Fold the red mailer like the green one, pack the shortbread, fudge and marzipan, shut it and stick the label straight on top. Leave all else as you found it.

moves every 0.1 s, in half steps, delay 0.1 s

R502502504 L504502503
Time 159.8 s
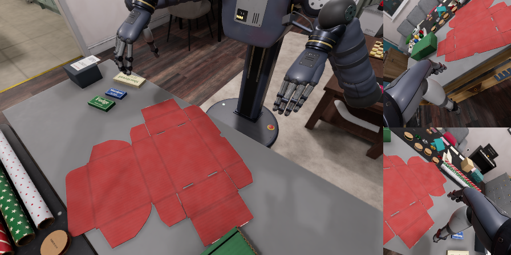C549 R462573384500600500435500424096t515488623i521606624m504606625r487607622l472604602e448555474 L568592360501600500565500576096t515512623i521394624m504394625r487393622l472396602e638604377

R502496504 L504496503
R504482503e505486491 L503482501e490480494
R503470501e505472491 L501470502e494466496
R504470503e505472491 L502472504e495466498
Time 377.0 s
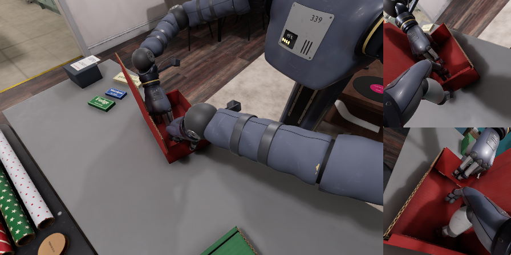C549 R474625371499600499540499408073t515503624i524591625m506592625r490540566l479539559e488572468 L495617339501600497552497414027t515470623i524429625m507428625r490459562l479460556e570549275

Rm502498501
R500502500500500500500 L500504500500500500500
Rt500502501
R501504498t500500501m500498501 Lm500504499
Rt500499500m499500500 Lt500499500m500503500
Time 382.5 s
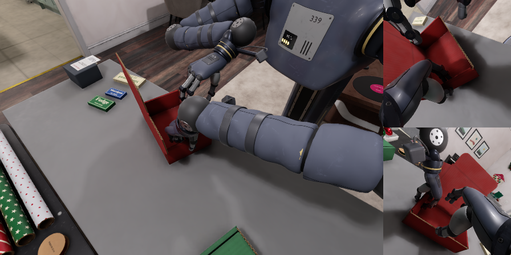C549 R503593363471594481422466448073t515503624i524591625m506591625r490540566l479539559e488580443 L495619339508599487551485415016t515466623i523435625m506433625r490457557l478459551e565546278

hold
Rt516509502i501509498m500504501r500500502
Rt545533494i502525492m500517500r500498515l501498505
Rt555559477i502537485m499539494r497523547l497507529
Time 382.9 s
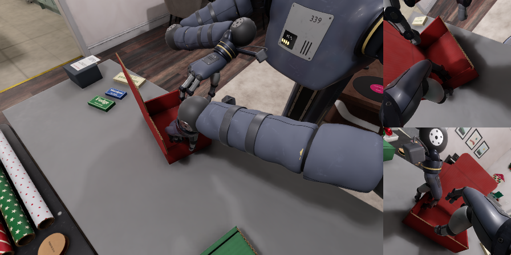C549 R503593362471594481422466448071t535513626i525601623m506597626r490539570l479538560e488580443 L495619339508599487551485415016t515466623i523435625m506433625r489457556l478459551e565546278

Rt536575459i502535481m498548485r491574548l487540544
Rt497571455i501526481m498537482r493604512l478576524
Rt484544471i501514487l484574496
Rt486519487i500505495m500510491r501526487l494535489
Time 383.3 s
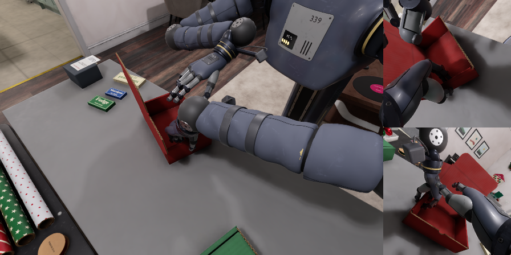C549 R503593362471594481422466448030t564598578i527640601m504646609r482636606l460607598e488580443 L495619339508599487551485415016t515466623i523435625m506433625r489457556l478459551e565546278

Rt493502500i496490509m500498502r501501498l500509493
Rt496488508i490460526m499459519r501474515l501494504
Rt490473513i492427526m500411506r503431510l507463512
Rt480461509i496420512m502407468r506409475l515430493
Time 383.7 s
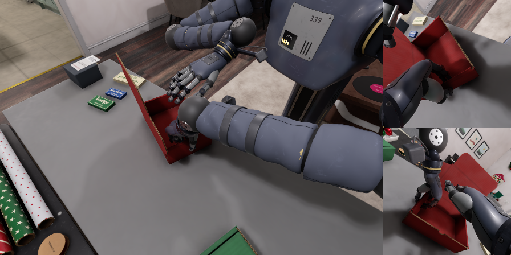C549 R503593362471594481422466448000t554590584i518602625m504602626r484607619l462603599e488580443 L495619339508599487551485415016t515466623i523435625m506433625r489457556l478459551e565546278

Rt468455496i499450501m502442449r506432450l516435466
Rt475469496m502482463r503474454l505464461
Rt485483495i500495499l505492476
Rt494494497i501495499r500500493l503500493
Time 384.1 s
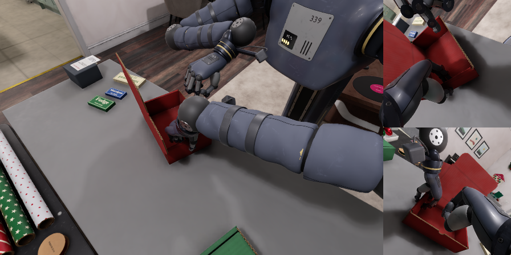C549 R503593362471594481422466448000t524547583i517553626m506544575r490540568l477538565e488580443 L495619339508599487551485415016t515466623i523435625m506433625r489457556l478459551e565546278

R505504496498500499500t498498498l501500495
R512516470490500497500t498498499i500497499m500500499
R521528441483502493500t499499499e514526474
R523534431481504492500e516530466
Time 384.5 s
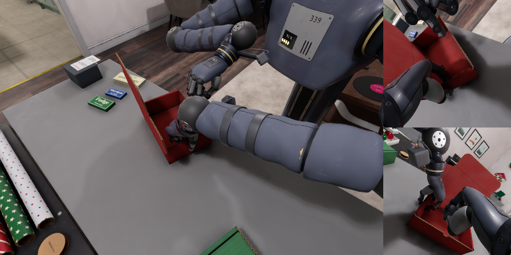C549 R505596356474593475420465451000t521544581i517548625m506544574r490540566l478538560e489584439 L495619339508599487551485415016t515466623i523435625m506433625r489457556l478459551e565546278

R521536439480502494500e520530475
R516542461486500497500e516528495
R509544482494500499500e510520510
R505534496
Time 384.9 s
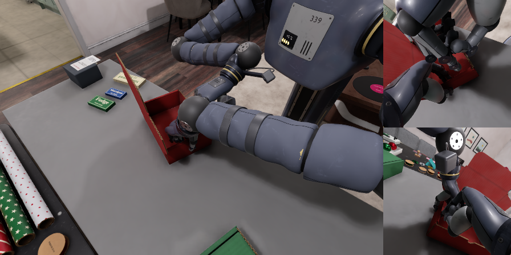C549 R508604346477591466419463455000t521544580i517548625m506544574r490540566l478538560e493590436 L495619339508599487551485415016t515465623i523435625m506433625r489457556l478459551e565546278

R501520498
R502514501
R501510503
R501514503
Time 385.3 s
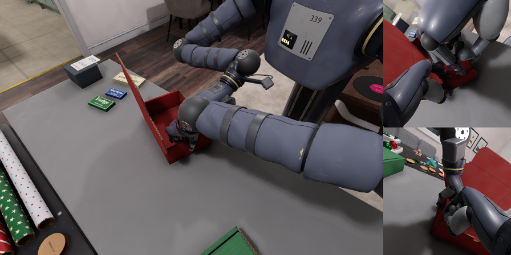C549 R508607346476591466419462456000t521544580i517548625m506544574r490540566l478538560e494591437 L495619339508599487551485415016t515465623i523435625m506433625r489457556l478459551e565546278

R501516503
R501518503
R499520502
hold
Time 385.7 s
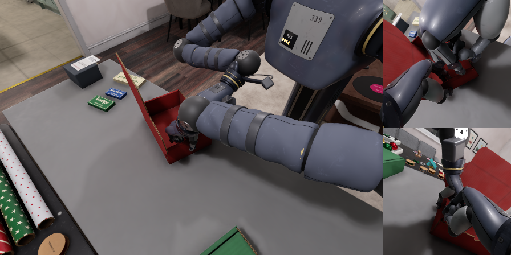C549 R509607346476590465419461456000t521544580i517549625m506544574r490540566l478538560e494592437 L495619339507599487551485415016t515465622i523435625m506433625r489457556l478459551e565546278

R499522502
Ri500499500
Ri500498499
hold
Ri500499500
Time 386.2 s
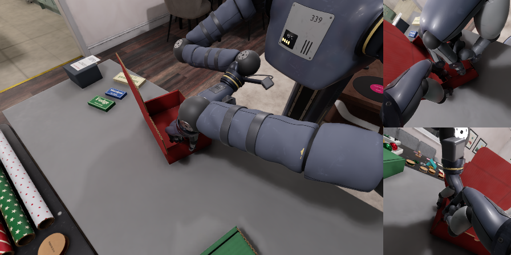C549 R508607346476590464419461456000t521544580i517547624m506544574r490540566l478538560e494592438 L495619339507599487551485415016t515465622i523435625m506434625r489457556l478459551e565546278

Ri500501500
R498524504 L503508499
R498528504
R498532504 L504508497
R498536504
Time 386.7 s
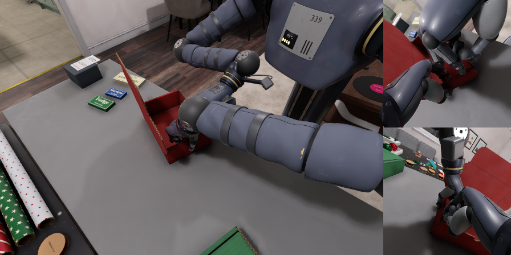C549 R508607346476590464419460456000t521544580i518547624m506544574r490540566l478538560e494592438 L495619339507599487551485415015t515465622i523435625m506434625r489457556l478459551e565546278

R498538504 L504508497
R498540504 L505508496
R498544504i499502501
Lt502478491m500515494
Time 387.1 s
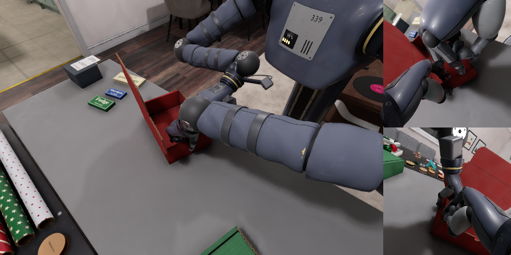C549 R508607346475589463419460457000t521544580i518547624m506544574r490540566l478538560e495592439 L495619338507599487551485415015t515464622i523435625m506434625r489457556l478459551e566547278

hold
R495544504509502496500
hold
hold
R495536502i499499500 L504504497512500504500t503482493i499512497m499513495
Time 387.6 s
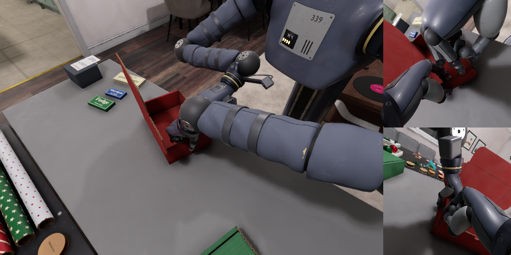C549 R509607346476589462419460457000t521544580i517550625m506544574r490540566l478538560e495593439 L495619338507599487551485415014t514464622i523435625m507434625r489457556l478459551e566547278

R496528500 L505498496522500510500t502488496i500509498m499510496l501499499
R496522500i500498499 L505498496516500509500t502492498i500506499m499506498
R495518502i500497499 L504500497507498504500t502496499i500503499m500503499
R495518504 Lt502499499i500502499m500502499
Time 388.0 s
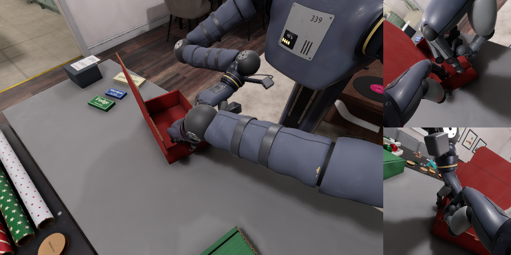C549 R509607346476590464419461456000t521544580i517549625m506544574r490540566l478538560e495592438 L495618338501600497551496414014t514465623i524436625m506435625r489457556l478458551e571550275

R498518504i500497499 Lt501501500i500501499m500501499l500501501
Ri500498499 Lt501502501i500501500m500501500r500501501
Lt501499500m500502499r500501502l501501502
Lt501493498i499506499m500505499
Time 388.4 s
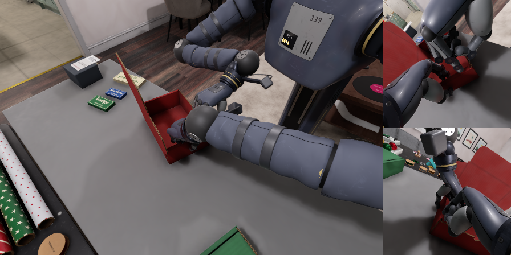C549 R508607346476590464419461456000t521544580i517548625m506544574r490540566l478538560e494592438 L496618338501600497552497414018t515467623i524434625m506434625r489458556l478459551e571550274

Ri499499500 Lt502483493i498511496m499510496
Ri499500500 Lt503477490i497515495m499513494
Ri499499500 Lr500499499l500500499
Ri500497499 Lt503477491i498513496m500512496
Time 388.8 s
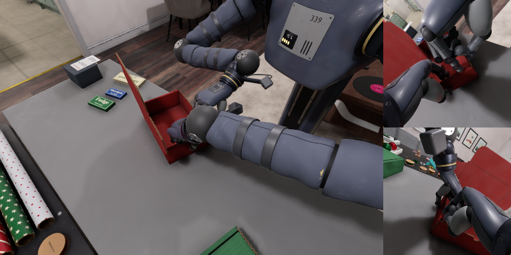C549 R508607346476590465419462456000t521544580i517548625m506544574r490540566l478538560e494592438 L496618338501600497552497414011t515463622i523438624m506437624r489458558l478459552e571550274

Lt503477490l500499499
Ri500498499 L501504498t503476490i499513496r500500499
Lm499512495
hold
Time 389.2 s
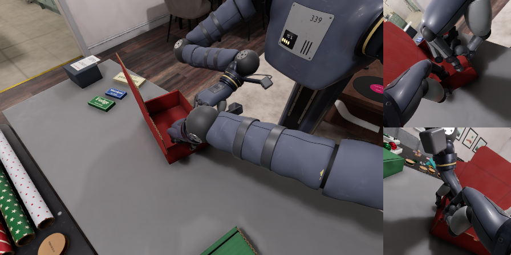C549 R508607346476591465419462456000t521544580i517547624m506544574r490540566l478538560e494592438 L496618338501600498552497414009t515462622i524439625m507438624r490457556l478458551e571550274

Ri499500500 L503504499
hold
hold
R502506501e492490502
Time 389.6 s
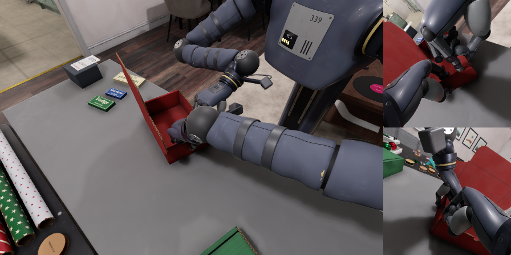C549 R508607346476591465419462456000t521544580i517547624m506544574r490540566l478538560e494592438 L496618338501600498552497414009t516462622i524438625m506438624r490457556l478458551e571550274

R502498501
hold
R504498500
Ri500501500
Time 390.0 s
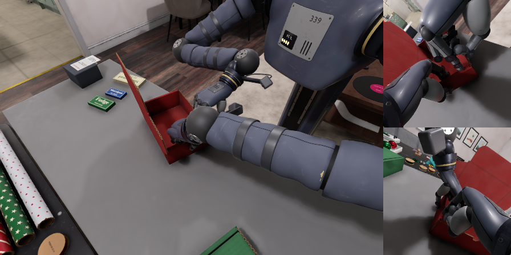C549 R508607346477591466418463456000t521544580i517546624m506544574r490540566l478538560e494591437 L496618338501600498552497414009t516462622i524439625m506438624r490457556l478458551e571550274

R502500501
hold
hold
hold
R503508499
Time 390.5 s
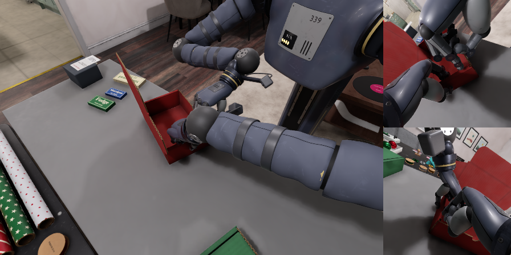C549 R508606346477591466418463456000t521544580i518545624m506544574r490540566l478538560e494591437 L496618338501600498552497414009t516462622i524439625m506438624r490457556l478458551e571550274

R503514499
R502514501
R502516501
R503520499 Lt502478490i498514495
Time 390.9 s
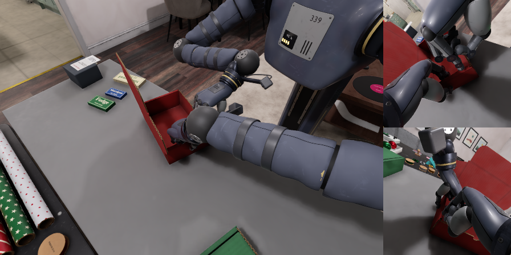C549 R508607346476591465419462456000t521544580i518545624m506544574r490540566l478538560e494592438 L496618338501600498552497414009t516462622i524439625m506438624r490457556l478458551e571550274

R503522499
R500524500503498499500i499503501 L502502501
R500526500
hold
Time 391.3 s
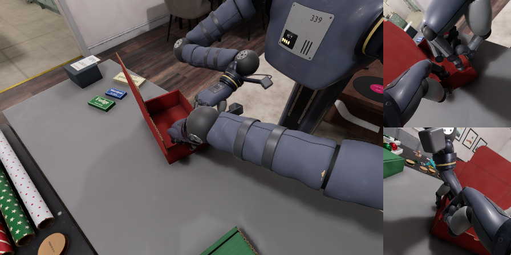C549 R508607346476590464419461456000t521544580i518546624m506544574r490540566l478538560e494592439 L496618338501600498552497415008t515462622i524439625m506438624r490457556l478458551e571550274

hold
Ri499503501
Ri499504501
R500528500 Lt501480492i497512496m500511496
R498530499i499504501 Lt501484494i498510497m500509497
R498532499 Lt500487495i498508497m500507497
